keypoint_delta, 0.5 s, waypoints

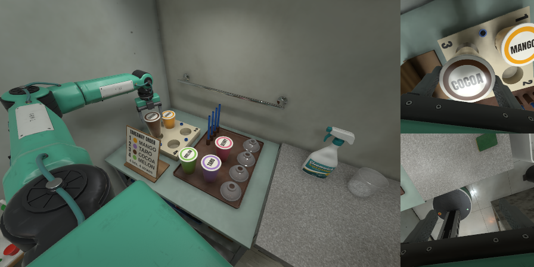R 516 241 50, 0 100 0, 77 0 -64, 110. L -254 506 683, 1 100 0, 86 -1 51, 88. Base. Head 40 42. Camera 691, 0 67 74, 100 0 0

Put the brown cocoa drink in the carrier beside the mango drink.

R500500499500500501500500501 L500542501496501498504501503 B500500500
